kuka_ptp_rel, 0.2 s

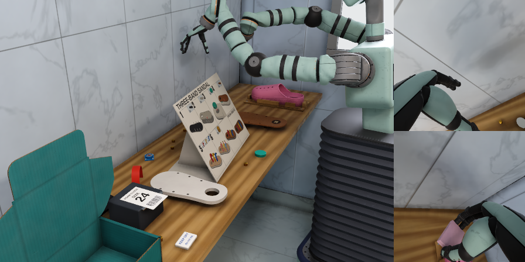R joints 121 20 -100 49 -126 104 -119, 649 -28 268, 0 0 -100, 75 -66 0, 41, tips 13 11 105, 20 65 105, 6 64 105. L joints 87 32 -9 61 64 -133 79, 683 273 348, 0 0 -100, -91 -41 0, 81, tips 12 11 103, 20 -86 105, 5 -89 105. Torso joints 219. Base. Camera -307 1575 695, 56 -73 -40, -80 -60 -2

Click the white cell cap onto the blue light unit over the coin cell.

R: PTP_REL {A1 0.00, A2 -0.03, A3 -0.01, A4 -0.05, A5 0.00, A6 0.00, A7 -0.02}
R: GRIP(26.5)
R: SET_thumb({thumb_x -1.6, thumb_y 0.8, thumb_z 0.1})
SET_base({forward 18.6, left -47.5, turn_left 1.95})
